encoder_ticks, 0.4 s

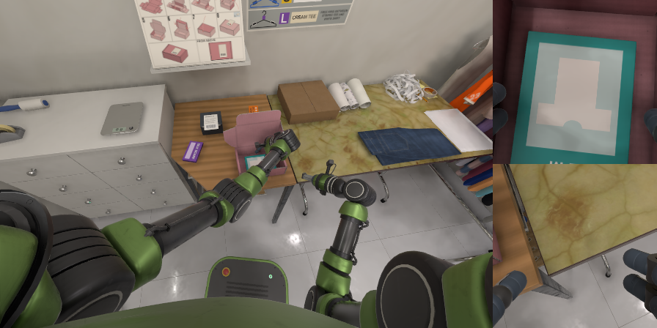R joints 19 -10 124 48 -87 70, 516 -260 850, 64 -5 -77, -8 -100 0, 80, tips 0 -49 145, 12 47 147, -12 48 147. L joints -34 40 49 -42 -79 -136, 626 -15 773, -15 38 -91, 97 26 -5, 114, tips 0 67 146, 12 -64 147, -12 -64 147. Torso joints 550. Base. Camera 104 5 1542, 54 5 -84, 9 -100 0
2262,1935,3462,2596,1059,2849,80,0,-49,145,12,47,147,-12,48,147,1665,2501,2605,1566,1148,501,114,0,67,146,12,-64,147,-12,-64,147,550,0,0,2048

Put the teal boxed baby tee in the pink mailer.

2262,1934,3462,2596,1059,2849,80,0,-50,145,12,48,147,-12,48,146,1665,2459,2817,1571,1011,407,89,0,51,149,12,-50,148,-12,-50,149,550,0,0,2048
